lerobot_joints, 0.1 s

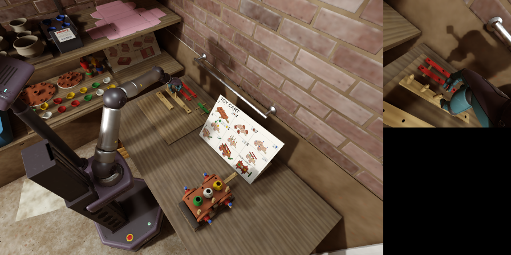R joints -30 40 -3 67 -23 42 41, 666 284 899, 0 -1 -100, 100 0 0, 26, tips 15 27 124, 24 67 125, 6 67 125, -10 41 66, -22 39 60. Torso joints 524. Base. Camera 169 -610 1865, 34 48 -81, 81 -58 -1
{"j1.pos": -30.1, "j2.pos": 39.9, "j3.pos": -2.6, "j4.pos": 66.7, "j5.pos": -23.0, "j6.pos": 42.5, "j7.pos": 41.2, "grip.pos": 27, "thumb_x.pos": 14.7, "thumb_y.pos": 26.5, "thumb_z.pos": 124.0, "index_x.pos": 23.5, "index_y.pos": 67.5, "index_z.pos": 125.1, "middle_x.pos": 5.9, "middle_y.pos": 67.5, "middle_z.pos": 125.2, "ring_x.pos": -10.1, "ring_y.pos": 40.5, "ring_z.pos": 66.0, "little_x.pos": -21.7, "little_y.pos": 38.7, "little_z.pos": 59.8, "t1.pos": 523.9, "forward.pos": 0.0, "left.pos": 0.0, "turn_left.pos": 0.0}

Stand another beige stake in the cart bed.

{"j1.pos": -30.8, "j2.pos": 41.3, "j3.pos": -3.6, "j4.pos": 68.8, "j5.pos": -23.7, "j6.pos": 38.9, "j7.pos": 43.1, "grip.pos": 27, "thumb_x.pos": 14.7, "thumb_y.pos": 26.7, "thumb_z.pos": 124.0, "index_x.pos": 23.6, "index_y.pos": 67.4, "index_z.pos": 125.1, "middle_x.pos": 5.9, "middle_y.pos": 67.4, "middle_z.pos": 125.2, "ring_x.pos": -10.2, "ring_y.pos": 40.6, "ring_z.pos": 66.0, "little_x.pos": -21.4, "little_y.pos": 38.6, "little_z.pos": 59.8, "t1.pos": 523.9, "forward.pos": 0.0, "left.pos": 0.0, "turn_left.pos": 0.0}
